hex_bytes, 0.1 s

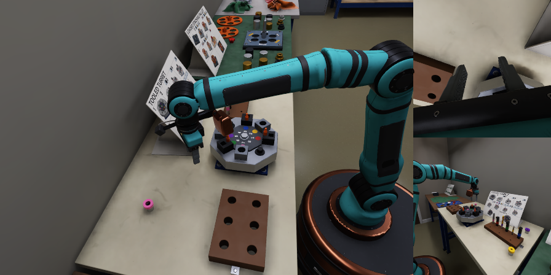R -93 624 573, 0 100 1, -41 -1 91, 52. Camera 1573, -5 69 72, 100 7 0

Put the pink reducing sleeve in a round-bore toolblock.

94F7CE87181B7FF7B986D
